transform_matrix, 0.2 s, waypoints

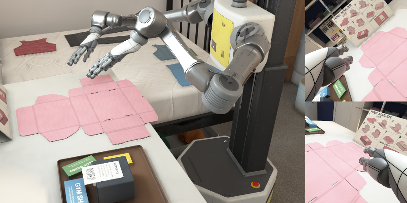R 696 -127 890, -9 37 -92, 84 53 13, 39, tips 30 105 101, 29 155 104, 5 165 110, -19 156 105. L 622 261 1010, 0 0 -100, -100 0 0, 40, tips 30 -105 101, 29 -155 104, 5 -166 110, -19 -156 106. Base. Camera 779 1400 1578, -20 -84 -51, -97 23 1
right matrix: -0.540 0.837 -0.092 0.696 0.761 0.532 0.371 -0.127 0.359 0.130 -0.924 0.890; gripper: 0.039; thumb: 0.030 0.105 0.101; index: 0.029 0.155 0.104; middle: 0.005 0.165 0.110; ring: -0.019 0.156 0.105
left matrix: 0.000 -1.000 -0.002 0.622 -1.000 0.000 0.001 0.261 -0.001 0.002 -1.000 1.010; gripper: 0.040; thumb: 0.030 -0.105 0.101; index: 0.029 -0.155 0.104; middle: 0.005 -0.166 0.110; ring: -0.019 -0.156 0.106
base: 0.000 0.000 0.000

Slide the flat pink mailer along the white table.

right matrix: -0.496 0.850 -0.179 0.694 0.831 0.524 0.186 -0.147 0.252 -0.057 -0.966 0.869; gripper: 0.040; thumb: 0.031 0.104 0.102; index: 0.029 0.155 0.105
left matrix: 0.000 -1.000 -0.002 0.622 -1.000 0.000 0.000 0.261 0.000 0.002 -1.000 1.010; thumb: 0.031 -0.104 0.102; ring: -0.019 -0.157 0.105
